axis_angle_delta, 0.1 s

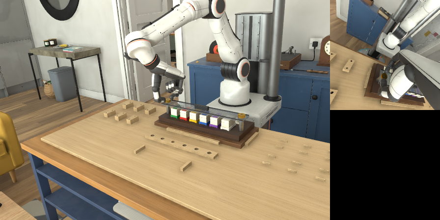R 498 -92 943, 1 1 -100, -97 24 -1, 12, tips 24 42 154, 25 88 156, 9 62 91, -14 59 82, -31 58 74. Base. Camera 1372 619 1358, -71 -60 -37, -62 78 -7

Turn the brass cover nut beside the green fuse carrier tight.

position: -0.2 -0.1 0.1; rotation: -0.03 0.02 1.00 27.5; gripper: 1.4; thumb: 0.0 0.0 0.0; index: -0.1 0.3 0.0; middle: 0.0 -0.1 0.7; ring: 0.0 -0.3 0.4; little: 0.0 -0.1 0.3
base: 0.0 0.0 0.0
